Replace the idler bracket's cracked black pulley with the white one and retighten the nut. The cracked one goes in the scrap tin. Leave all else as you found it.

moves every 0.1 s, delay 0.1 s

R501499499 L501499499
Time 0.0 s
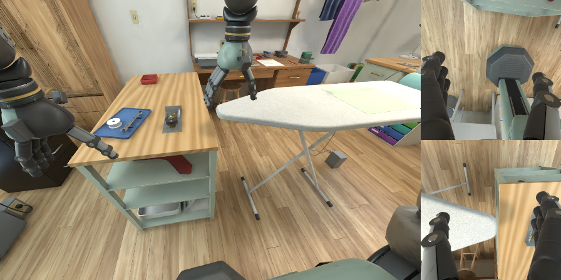C541 R521548354500600500402500481126t500425645i523574647m500574647r477574647e565481291 L426565306500600500598500519126t500576645i523426647m500426647r477426647e391489237 E489542

R501498499 L501498499
R501494499e499495501 L501494499e501494502
R501488499e500489502 L500488499e500488502
R501483499e500484502 L500483499e500483502
R501479499e498481501 L501479499e501480502
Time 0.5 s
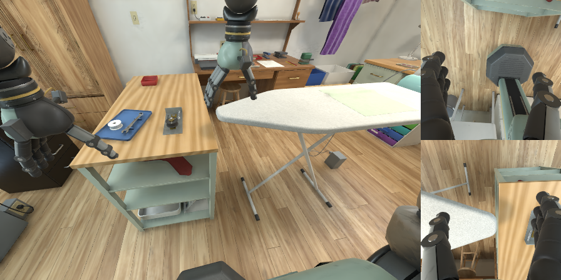C541 R521548354500600500402500481126t500425645i523574647m500574647r477574647e565482291 L425565306500600500598500519126t500576645i523426647m500426647r477426647e392490237 E489542

R501474499e495479499 L501474499e502478501
R500473499e494479499 L501473499e503477501
R500477499e497480500 L501476499e502478501
R501480499e499480501 L501479499e501480502
R501480499e499480501 L501479499e500480502
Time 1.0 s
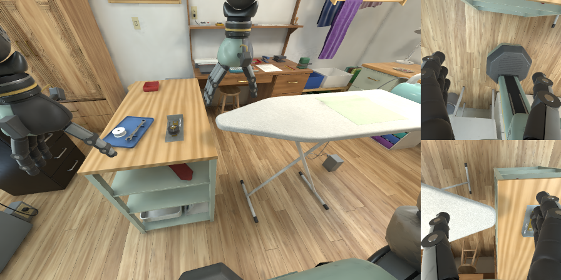C541 R521546354500600500402500481126t500425645i523574647m500574647r477574647e564482290 L426563306500600500598500519126t500576645i523426647m500426647r477426647e392490237 E489542

R501479499e498480502 L501479499e500480502
R501478499e498480502 L501479499e501479502
R501478499e499480502 L500478499e501479502
R501479499e499480501 L500478499e501479502
R501479499e499480501 L501479499e501479502
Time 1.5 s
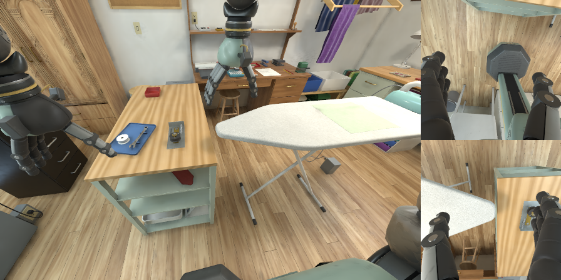C541 R521546354500600500402500481126t500425645i523574647m500574647r477574647e564482290 L425563305500600500598500519126t500576645i523426647m500426647r477426647e392490237 E489542

R500480499e499480502 L501480499e500480502
R501479499e499480502 L501479499e500479502
R501478499e499480501 L501478499e501479502
R501478499e498480501 L501478499e501479502
R501479498e498480501 L501478499e501479502
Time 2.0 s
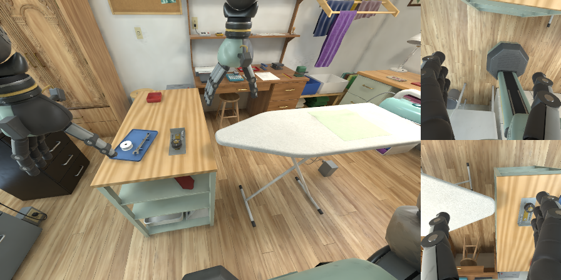C541 R521547354500600500402500481126t500425645i523574647m500574647r477574647e564482290 L426564305500600500598500519126t500576645i523426647m500426647r477426647e392490237 E489542

R501480498e499481502 L501479499e501480502
R501483499e501482503 L501483499e499482503
R501488499e503485504 L501488499e498484504
R501494499e502492504 L501494499e499491503
hold
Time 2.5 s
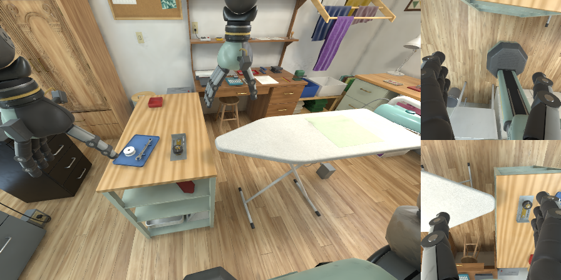C541 R521548353500600500402500480126t500425645i523574647m500574647r477574647e565482291 L426565305500600500598500519126t500576645i523426647m500426647r477426647e392490237 E489541

R501499499
hold
hold
L501498499
B503501500
B511503500
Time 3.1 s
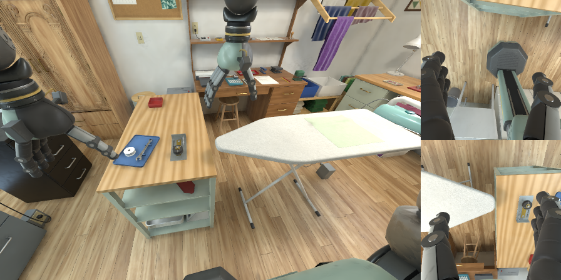C541 R521548353500600500402500481126t500425645i523574647m500574647r477574647e565481291 L426565305500600500598500519126t500576645i523426647m500426647r477426647e391489237 E489542

B522506500
B532510500
B541512500
B547514500
B550515500
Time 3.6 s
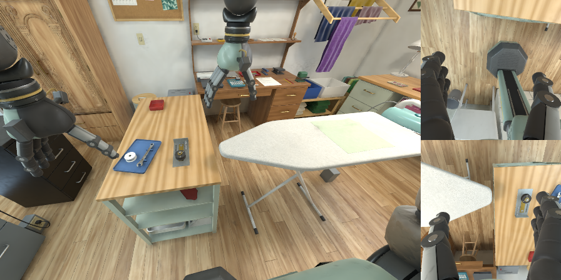C541 R520548354500600500402500481126t500425645i523574647m500574647r477574647e564482292 L425565306500600500598500519126t500576645i523426647m500426647r477426647e391489238 E489542

B551515500
B549514501
B546513501
B540512500
B532509500
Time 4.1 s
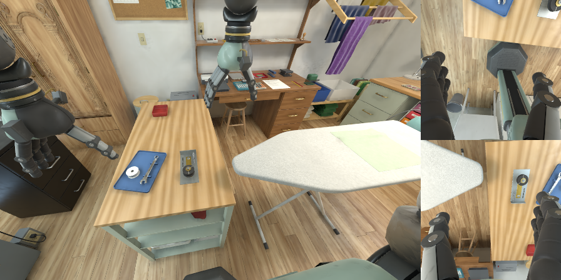C541 R521548353500600500402500481126t500425645i523574647m500574647r477574647e566481290 L426565305500600500598500519126t500576645i523426647m500426647r477426647e392489237 E489542

B521506500
B510503500
hold
hold
hold
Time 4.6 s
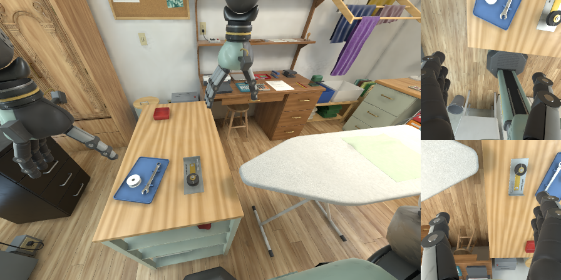C542 R521548353500600500402500481126t500425645i523574647m500574647r477574647e566481289 L426565305500600500598500519126t500576645i523426647m500426647r477426647e392489236 E489542

hold
hold
hold
hold
hold
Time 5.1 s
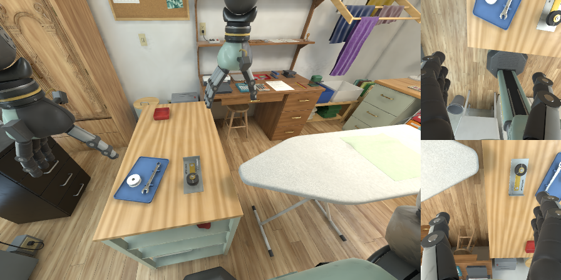C541 R521549353500600500402500481126t500425645i523574647m500574647r477574647e565481290 L426565306500600500598500519126t500576645i523426647m500426647r477426647e392489237 E489542

hold
hold
Ri500503499r500503499
Ri500511495r500511495
Ri500520489r500520489
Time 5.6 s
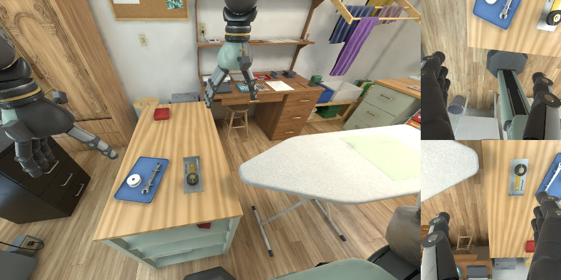C541 R521548353500600500402500481126t500425645i523574647m500574647r477574647e565481291 L426565305500600500598500519126t500576645i523426647m500426647r477426647e392489237 E489542

Ri500519489r500519489
Ri500516489r500516489
Ri500511491r500511491
Ri500507494r500507494
hold
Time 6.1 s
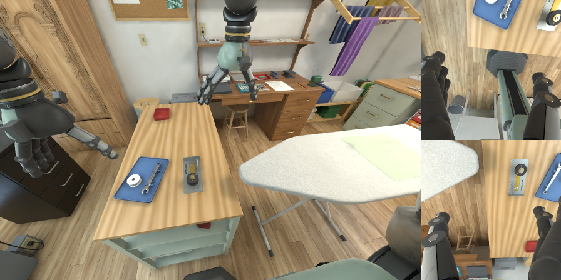C541 R521548353500600500402500481126t500424645i523598632m500574647r477598632e565481291 L426565305500600500598500519126t500576645i523426647m500426647r477426647e392489237 E489542

hold
R498505498500502500500t500504500m500496500 L501507501500493500500t500496500i500504500m500504500r500504500
R494513496500504500500t500507500m500493500 L501519506500482500500t500493500i500507500m500507500r500507500
R490521495500506500500t500510500m500491500 L501530510500474500500t500490500i500510500m500510500r500510500
R488524495500508500500t500511500m500490500 L501536512500469500500t500489500i500510500m500510500r500510500
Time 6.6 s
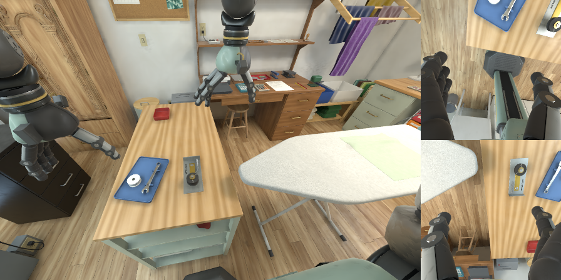C541 R519551353500600500401500484123t500428645i523602629m500569647r477602629e566482293 L426569307500600500595500532124t500572645i523430647m500430647r477430647e390491240 E489542

R487527494500509500500t500509500m500490500 L501539512500465500500t500491500i500510500m500510500r500510500
R486529493500509501500t500508499m500489499 L501538512501465500500t500493500i500510500m500510500r500510500e495516522
R485529493500509501500t500506499m500489499 L501537512501466500500t500494500i500511500m500511500r500511500
R485529492501510500500t500506500m500489500 L501538512500465500500t500494500i500511500m500511500r500511500
R485530492501510500500t500507500m500490498 L500538512500465500500t500493500i500510500m500510500r500510500
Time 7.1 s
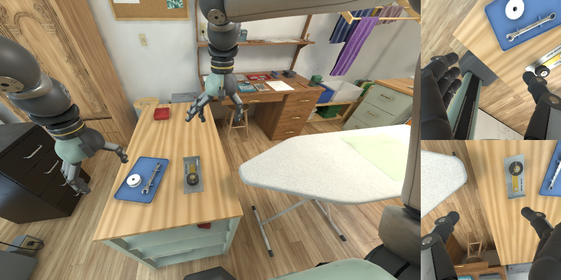C541 R511566350500600500400500500094t500441645i523602629m500553646r477602629e570490301 L426591314500600500558500582095t500559646i523446647m500446647r477446647e386500251 E489542

R485531493500510501500t500508500m500489494e496514515 L500537512501466500500t500492499i500504500m500504500r500504500
R485531493500510501500t500509500m500489489 L501531510501471500500t500491499i500503500m500503500r500503500
R485530493500509500500t500509498m500490486 L501521507500480500500t500499500i500501500m500501500r500501500
R486530493500509500500t500509495m500490490 L501512503500488500500t500493500i500507499m500507499r500507499
R485530493500510501500t500509492m500490495 L501504500t500500499i500501500m500501500r500501500
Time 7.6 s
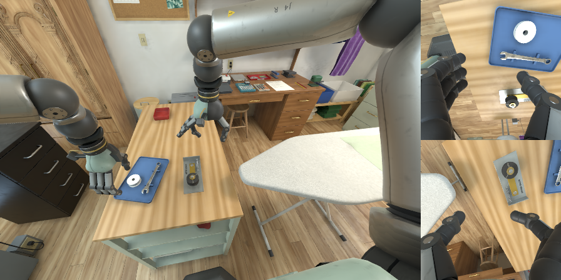C541 R503584347501600500402501519065t500452645i523602629m500535636r477602629e567498309 L426609320500600499505501600077t500550645i523455647m500455647r477455647e385510262 E489542

R485530492500510501500t500509490m500490499 Lt500496500
R486530493500510500500t500509488m500489500 Lt500497500
R486530493500510500500t500509491m500495500e485517511
R485530493501509501500t500508495m500495500 Lt500498500
R486530493501509501500t500507498
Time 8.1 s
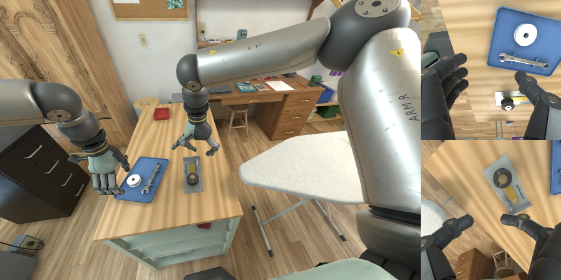C541 R494601343501600500407501538036t500467631i523602629m500520631r477602629e561507317 L426610320500600500501500600072t500547645i523456647m500456647r477456647e385511263 E489542

R486528493500509500500t500506500
R488525494500508500500t500507501
R489522495500507500500
R492517496500506501500t500505500
R494513496500505501500t500500499m500499499
